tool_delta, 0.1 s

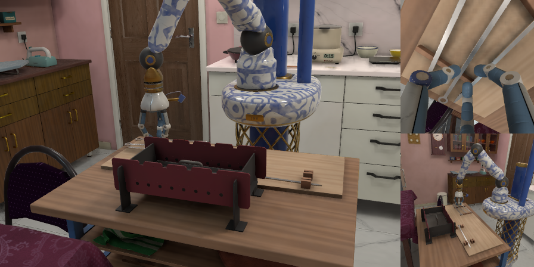R -157 419 1243, 0 100 0, -19 0 -98, 25, tips 0 -21 147, 17 10 147, -18 11 147. Base. Camera 482, -1 32 95, 100 4 0

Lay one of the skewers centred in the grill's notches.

R500500502500500500499t500500500i500500500m500500500 B500500500
